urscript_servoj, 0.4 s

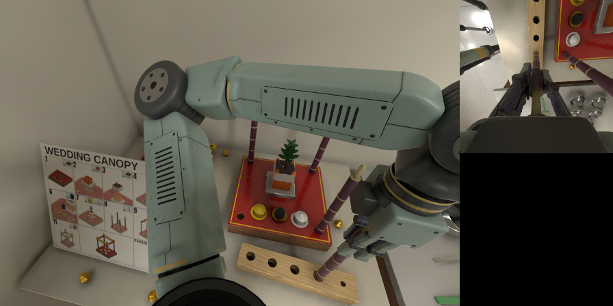R joints -5 110 56 133 52 99 -17, 317 -259 1000, 1 1 -100, 86 -51 0, 18. Torso joints 613. Base. Head -14 44. Camera 235 -20 1346, 69 -18 -70, -25 -97 0
servoj([-0.0789, 1.9225, 0.9836, 2.3267, 0.9069, 1.7248, -0.3028])
rq_move(216)
set_torso([0.613])
set_base([0.000, 0.000, 0.0000])
set_head([-0.2489, 0.7717])

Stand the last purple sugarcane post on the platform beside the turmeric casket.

servoj([-0.0777, 1.9367, 0.9577, 2.3011, 0.8820, 1.7445, -0.2972])
rq_move(231)
